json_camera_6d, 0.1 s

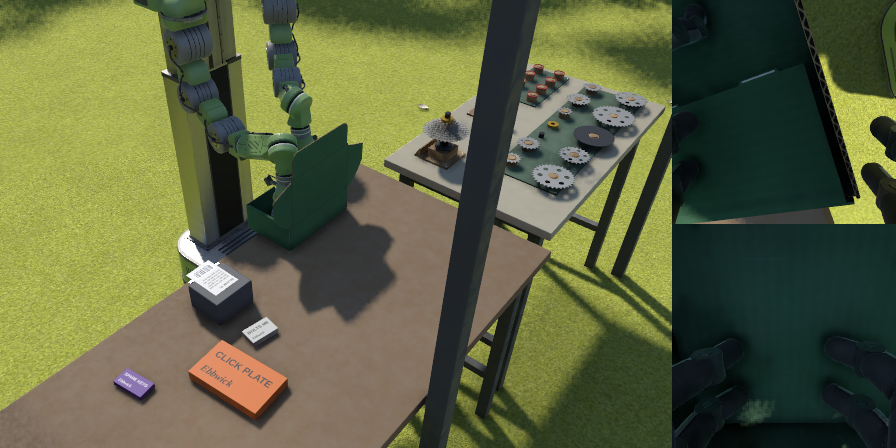R -128 -2 1911, 7 81 59, 61 -50 62, 52, tips 18 -34 146, 18 35 146, -18 34 146, -18 -34 146. L -86 -138 2002, 11 85 51, -48 -41 78, 114, tips 18 65 147, 18 -65 147, -18 -69 146, -18 65 147. Base. Camera 2002, 1 -78 -63
{"right": {"position": [-0.128, -0.002, 1.911], "rotation": [-0.790, -0.313, 0.527, 0.609, -0.500, 0.615], "gripper": 0.052, "thumb": [0.018, -0.034, 0.146], "index": [0.018, 0.035, 0.146], "middle": [-0.018, 0.034, 0.146], "ring": [-0.018, -0.034, 0.146]}, "left": {"position": [-0.086, -0.138, 2.002], "rotation": [-0.870, 0.334, -0.361, -0.479, -0.407, 0.778], "gripper": 0.114, "thumb": [0.018, 0.065, 0.147], "index": [0.018, -0.065, 0.147], "middle": [-0.018, -0.069, 0.146], "ring": [-0.018, 0.065, 0.147]}, "base": [0.000, 0.000, 0.000]}

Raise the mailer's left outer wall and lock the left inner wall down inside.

{"right": {"position": [-0.128, 0.011, 1.924], "rotation": [-0.784, -0.313, 0.536, 0.617, -0.491, 0.616], "gripper": 0.076, "thumb": [0.018, -0.040, 0.147], "index": [0.018, 0.052, 0.149], "middle": [-0.018, 0.034, 0.146], "ring": [-0.018, -0.033, 0.146]}, "left": {"position": [-0.077, -0.136, 2.011], "rotation": [-0.934, 0.275, -0.226, -0.333, -0.452, 0.827], "gripper": 0.112, "thumb": [0.018, 0.064, 0.147], "index": [0.018, -0.063, 0.147], "middle": [-0.018, -0.063, 0.148], "ring": [-0.018, 0.065, 0.147]}, "base": [0.000, 0.000, 0.000]}
